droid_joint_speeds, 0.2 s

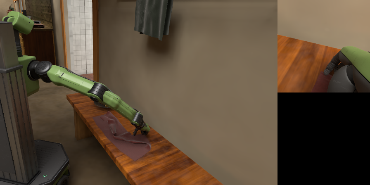R joints -51 78 46 32 133, 238 -723 23, 24 32 -91, 64 -76 -10, 41, tips 15 9 125, 15 85 125, 7 44 74, -10 40 66. Torso joints 354. Camera -913 -887 796, 92 15 -37, 19 -98 7

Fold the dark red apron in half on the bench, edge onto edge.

[0.19, -0.09, -0.01, -0.17, -0.23, 0.58, 0.000, 0.000, 0.000, 0.000, -0.007, 0.000, 0.000, 0.000, 0.000, 0.000, 0.000, 0.000, 0.000]
